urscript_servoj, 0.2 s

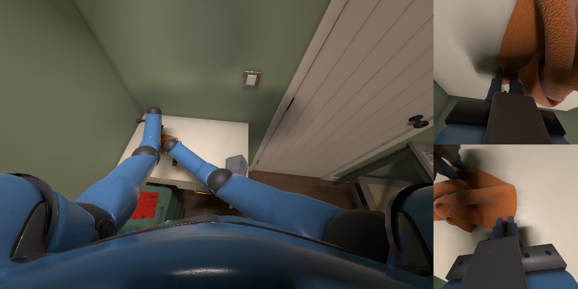R joints -50 41 38 -15 -51 36, 552 274 870, 46 24 -85, 36 -93 -6, 12. L joints 14 41 42 -17 -77 -107, 652 419 869, 5 31 -95, -99 12 -1, 20. Torso joints 737. Base. Head 1 58. Camera 97 1 1649, 53 1 -85, 2 -100 0
servoj([-0.8691, 0.7232, 0.6664, -0.2585, -0.8968, 0.6239]) # right
rq_move(223) # right
servoj([0.2358, 0.7223, 0.7321, -0.3005, -1.3423, -1.8728]) # left
rq_move(200) # left
set_torso([0.737])
set_base([0.000, 0.000, 0.0000])
set_head([0.0245, 1.0131])

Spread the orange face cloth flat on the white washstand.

servoj([-0.8695, 0.7278, 0.6492, -0.2632, -0.8842, 0.6296]) # right
rq_move(239) # right
servoj([0.2361, 0.7256, 0.7175, -0.3029, -1.3361, -1.8712]) # left
rq_move(216) # left
set_base([0.000, 0.000, -0.0001])
